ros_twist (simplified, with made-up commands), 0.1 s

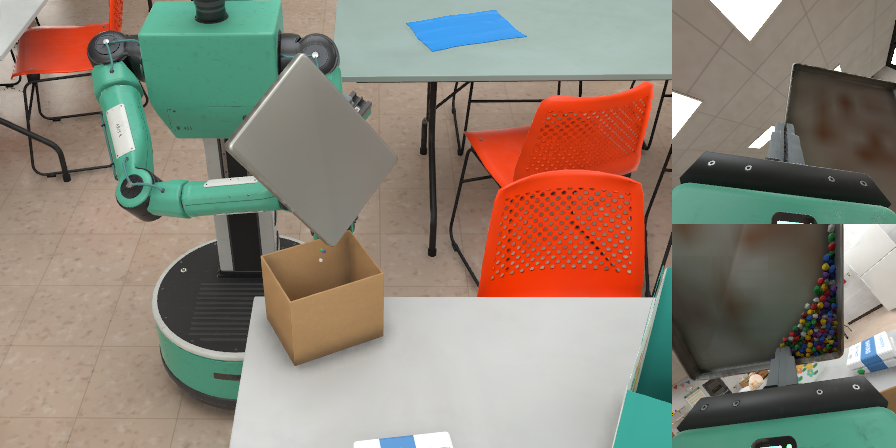R 670 342 305, 76 57 31, 64 -58 -51, 0. L 596 336 494, 61 0 79, 65 -58 -49, 3. Camera 2031 394 1275, -80 -5 -59, -4 100 -3

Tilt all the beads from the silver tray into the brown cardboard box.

right_twist: {linear: {x: 0.087, y: -0.075, z: -0.070}, angular: {x: 0.00, y: 0.00, z: 0.00}}
right_gripper: {position: 0.000}
left_twist: {linear: {x: 0.000, y: 0.000, z: 0.000}, angular: {x: 0.00, y: 0.00, z: 0.00}}
left_gripper: {position: 0.000}
